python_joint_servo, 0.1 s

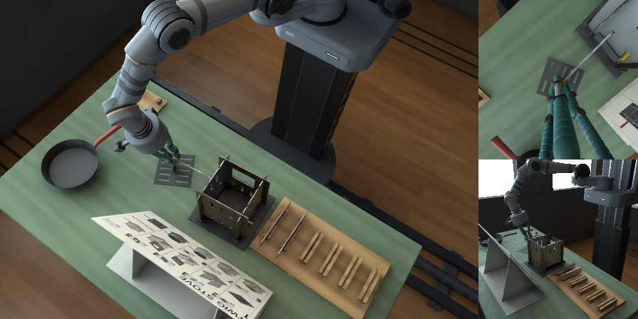R joints 28 -9 75 74 -8 57 136, 537 -159 821, -25 19 -95, -4 98 21, 16. Torso joints 865. Base. Camera 970 341 1960, -42 -26 -87, -57 82 3
arm.servo_j([0.490, -0.158, 1.310, 1.288, -0.133, 1.001, 2.374])
arm.gripper.move(0.016)
torso.move(0.865)
base.move(0.000, 0.000, 0.000)

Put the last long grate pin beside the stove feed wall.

arm.servo_j([0.487, -0.160, 1.307, 1.297, -0.127, 0.994, 2.378])
arm.gripper.move(0.000)
